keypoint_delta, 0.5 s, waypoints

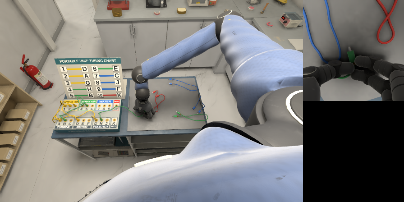R -50 883 434, 0 100 -1, 92 0 -40, 0, tips 0 -10 158, 15 11 159, -15 5 160. Base. Head -25 58. Camera 900, 0 85 52, 100 0 0

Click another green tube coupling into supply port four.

R500466500497501502505501499t500504498i500497499m500495498 B500500500 E501500
